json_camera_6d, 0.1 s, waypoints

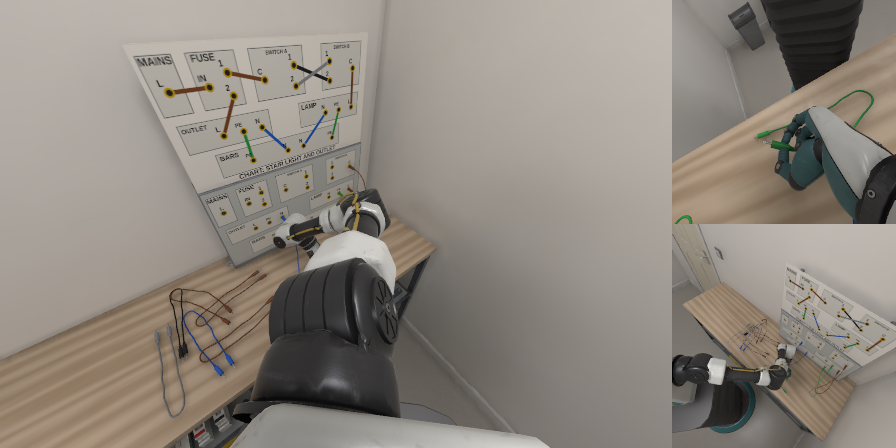R 14 152 830, 74 27 62, -1 92 -40, 0, tips 17 36 106, 20 56 108, 7 45 63, -10 42 56, -22 42 51. Base. Head -84 43. Camera 749, 0 -73 -68
{"arm": {"position": [0.014, 0.152, 0.830], "rotation": [0.674, -0.286, -0.681, -0.011, 0.918, -0.396], "gripper": 0.000, "thumb": [0.017, 0.036, 0.106], "index": [0.020, 0.056, 0.108], "middle": [0.007, 0.045, 0.063], "ring": [-0.010, 0.042, 0.056], "little": [-0.022, 0.042, 0.051]}, "base": [0.000, 0.000, 0.000], "head": [-1.467, 0.748]}

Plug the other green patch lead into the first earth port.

{"arm": {"position": [-0.016, 0.130, 0.809], "rotation": [0.514, -0.012, -0.858, -0.178, 0.977, -0.120], "gripper": 0.000, "thumb": [0.017, 0.043, 0.102], "index": [0.020, 0.049, 0.103], "middle": [0.007, 0.045, 0.063], "ring": [-0.010, 0.043, 0.056], "little": [-0.021, 0.042, 0.051]}, "base": [0.000, 0.000, 0.000], "head": [-1.465, 0.748]}
